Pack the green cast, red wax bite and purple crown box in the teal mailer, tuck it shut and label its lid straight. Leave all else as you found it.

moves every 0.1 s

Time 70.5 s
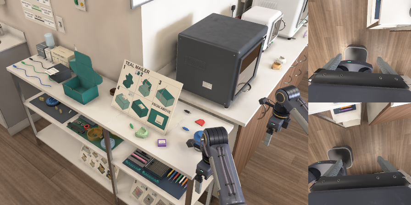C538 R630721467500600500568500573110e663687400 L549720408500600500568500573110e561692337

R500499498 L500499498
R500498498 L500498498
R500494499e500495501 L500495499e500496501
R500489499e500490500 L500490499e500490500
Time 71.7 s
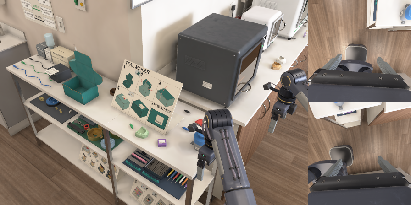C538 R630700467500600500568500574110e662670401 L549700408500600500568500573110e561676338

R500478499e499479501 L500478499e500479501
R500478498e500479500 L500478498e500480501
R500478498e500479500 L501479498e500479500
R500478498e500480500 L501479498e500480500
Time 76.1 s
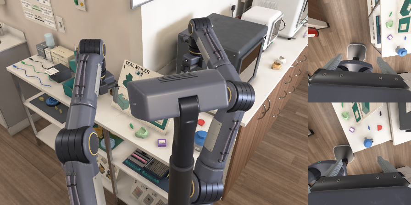C538 R542659488500600500579500561110e562626416 L452659444500600500579500561110e451631372

B520513495
R502500499 B513510497
B506505499
hold
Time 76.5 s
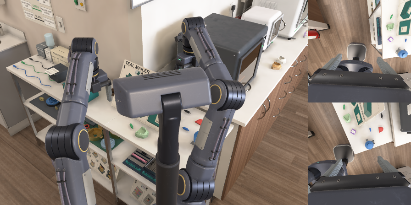C538 R536659490500600500580500560110e556626418 L445659446500600500580500560110e444631374

hold
hold
hold
hold
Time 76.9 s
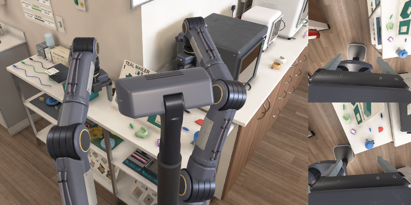C538 R536660490500600500580500560110e556626418 L446659447500600500580500560110e444631375

hold
hold
R506518509500499500460
R511536521
R514544526500498500500
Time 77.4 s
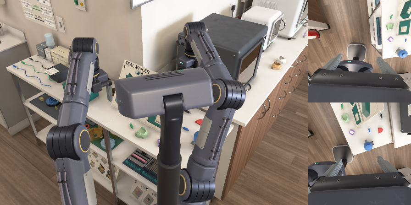C538 R539667495500600499579500561104e555627421 L446659446500600500580500560110e444631375

R514543525
R513542524501498500500
R513542525501498500500
R513543525501498500500
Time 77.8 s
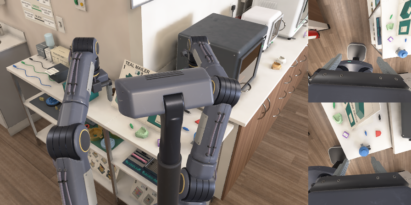C538 R545687506500600499578501563070e554630429 L446659447500600500580500560110e444631375

R514543525501498500500
R514543525500498500500
R514542525501498500500
R513542525501498500500
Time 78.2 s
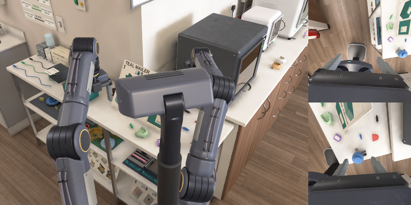C538 R550704517500600499576501565070e554636440 L446659447500600500580500560110e444631375

R513542525
R513542525501498500500
R514543525
R514542525501498499500
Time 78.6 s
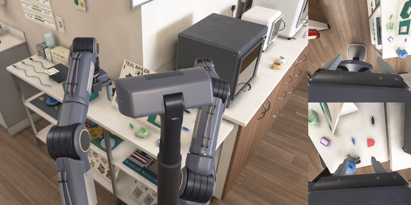C538 R557725530499600500574501567070e555648453 L446659447500600500580500560110e444631374

R513541525501498499500
R513543525501498500500
R513543524500498500500
R509541518
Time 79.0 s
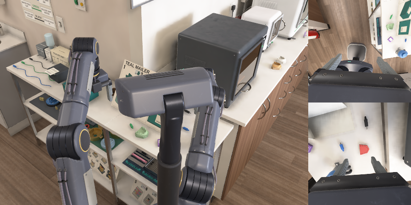C538 R562742540500600500572500570070e555665466 L446659447500600500580500560110e444631374

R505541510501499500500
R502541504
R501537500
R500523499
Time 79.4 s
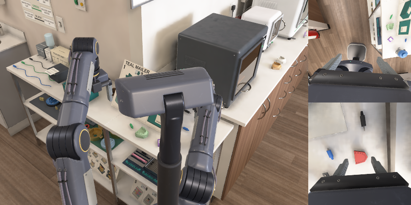C538 R565763544500600500571500570070e556677471 L446659447500600500580500560110e444631374

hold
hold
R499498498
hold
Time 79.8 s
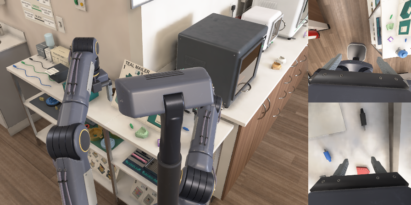C538 R565764544500600500571500570070e556677471 L446659447500600500580500560110e444631374

hold
R509500492
R517501486500499500500
R521501484500498500500
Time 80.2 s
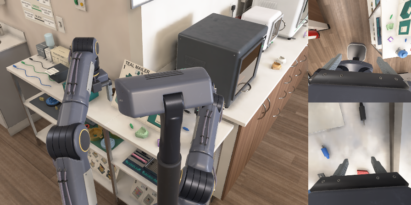C538 R568765541500600500571500571070e558675469 L446659447500600500580500560110e444631374

R520502485500497500500
R519505485
R515508487500499500500
R509508492
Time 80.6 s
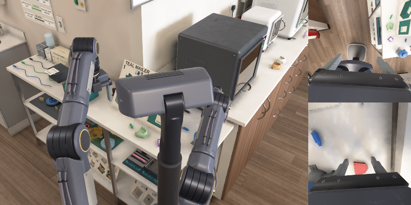C538 R576768536500600500568500573070e563673467 L446659447500600500580500560110e444631374

R503506497
hold
R500504498
R500504498500500500460
R500504498500500500460
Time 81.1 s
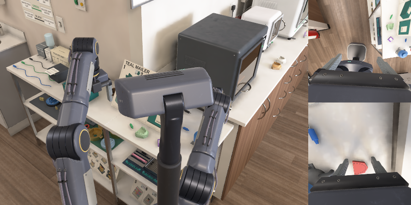C538 R577768535500600500568500573070e564673467 L446659446500600500580500560110e444631375

R500504498500500500460
hold
R500504499500500500460
R499504498500500500460
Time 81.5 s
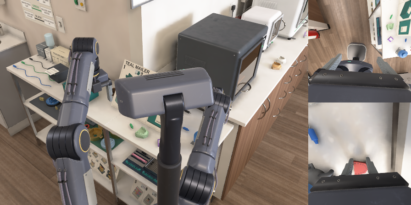C538 R577768535500600500568500573038e564673467 L446659446500600500580500560110e444631375

R499504498500500500490
R499504498500500500490
R499504498500500500490
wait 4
R499499498500500500532
R499494497
R501488497
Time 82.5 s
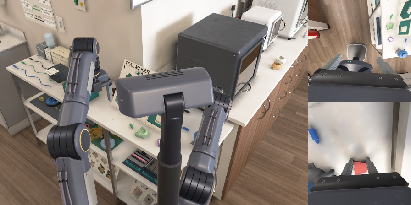C538 R577767535500600500568500573046e564673467 L446659447500600500580500560110e444631375

R504486496500501500500
R510492492500503500500
R515497490500504500500
R511499492500503500500
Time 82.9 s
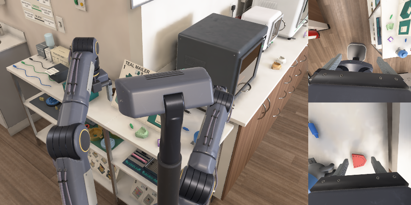C538 R582765532500600500571500570070e565670465 L446658447500600500580500560110e444631374

hold
hold
hold
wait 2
R500498498
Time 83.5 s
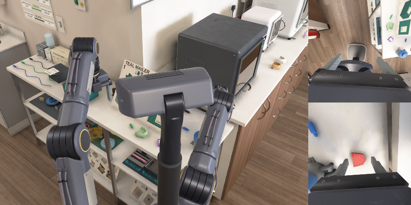C538 R582765532500600500572500570070e566669464 L446659447500600500580500560110e444631374

hold
R500498498
hold
hold
R499505499501500500500
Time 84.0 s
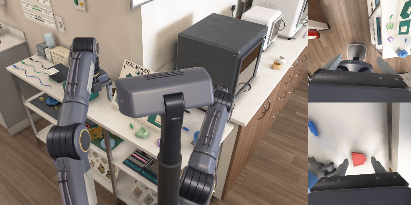C538 R582764532500600500572500570070e566669464 L446659447500600500580500560110e444631374

R499511499
R499511499
R500508499
hold
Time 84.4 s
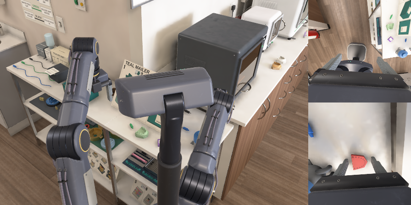C538 R582768532500600500572500570070e566671465 L446658446500600500580500560110e444631374

hold
R500503499500500500460
R500503499500500500460
R500503499500500500460
hold
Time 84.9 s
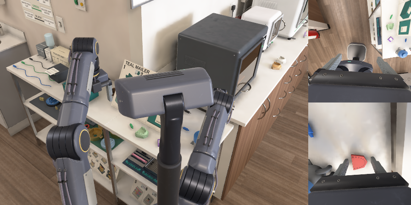C538 R581768532500600500572500570061e566671465 L446659446500600500580500560110e444631375

R500503498501500500460
R501503498500500500460
R501503498500500500490
R501503498500500500490
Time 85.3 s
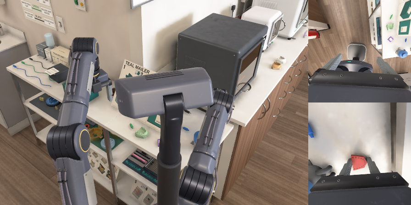C538 R581768532500600500572500570046e566671465 L446659447500600500580500560110e444631375

R501503498500500500490
hold
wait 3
R501487498
R500471497
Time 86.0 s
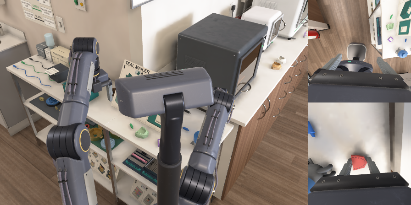C538 R582765532500600501572500570046e566670465 L446659447500600500580500560110e444631375

R495458495500498500500
R490455491500497500500
R485454488500495500500
R481455483500493500500
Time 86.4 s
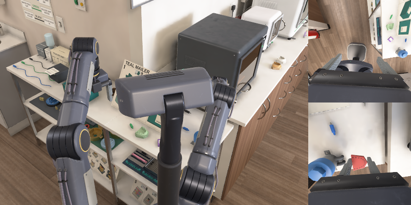C538 R577746528500600501567499574046e564657458 L446658447500600500580500560110e444631374

R475460478500490500500
R470464474500486500500
R467475470499482500500
R464483466499479500500
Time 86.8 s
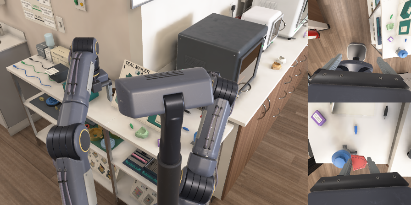C538 R563733517500600501549499587046e560643446 L446658446500600500580500560110e444631375

R463491464499476500500
R461496462500474500500
R463500462500474500500
R463500462500473500500
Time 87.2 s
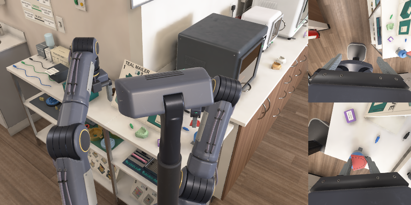C538 R547732501500600501511499599046e558634435 L446659447500600500580500560110e444631375

R463501461499473500500
R464500462499474500500
R464499462500475500500
R464499461500477500500
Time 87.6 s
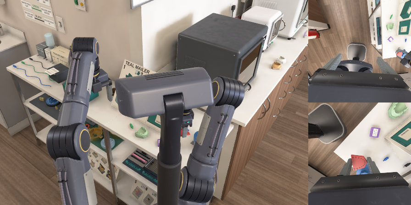C538 R531732485501600501472499596046e557629426 L446659447500600500580500560110e444631375

R464498461500479500500
R463497462500481500500
R463496462499483500500
R463496461499486500500
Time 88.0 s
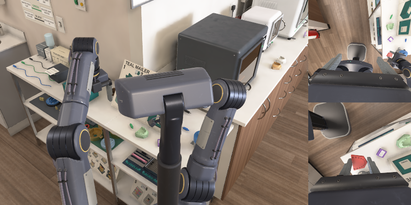C538 R515731468501600501447500585046e556627421 L446659447500600500580500560110e444631375

R463496462500490501500
R464496465500494501500
R477497477
R493499492499499500500
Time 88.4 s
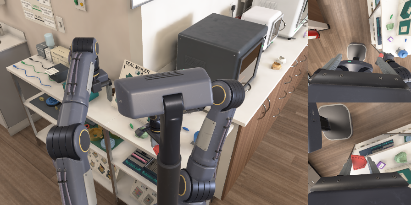C538 R503730457500600501440499580046e555626420 L446659446500600500580500560110e444631375

R500500499
hold
hold
hold
B501501499
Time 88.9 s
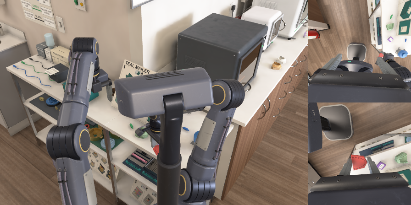C538 R503730457500600500440500580046e555626420 L446659447500600500580500560110e444631375

B503504497
B505508493
B508512489
R499499498 B512516485
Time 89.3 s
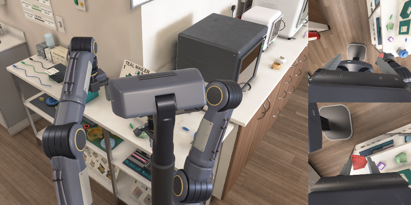C538 R501730457500600500442500581046e553626419 L444658448500600500582500558110e441631376

B515520481
B518523477
B521527474
B524531470
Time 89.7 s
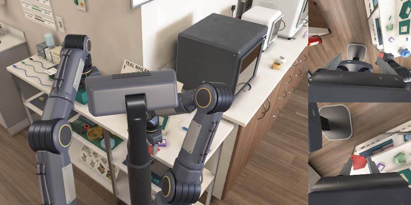C538 R496730457500600500447500585046e544626416 L438658452500600500585500553110e430631380

B525534468
B528537464
B531539461
B533543459
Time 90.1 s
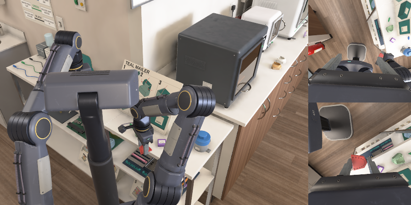C538 R486730459500600500458500591046e531626412 L428659460500600500591500542110e414631389

B535546456
B538548453
B540550451
B542553449
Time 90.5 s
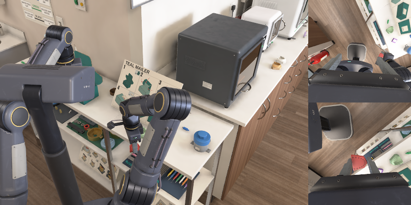C538 R474730461500600500472500596046e513626409 L417659471500600500596500528110e393631403

B542553448
B543554447
B544556446
B545557445
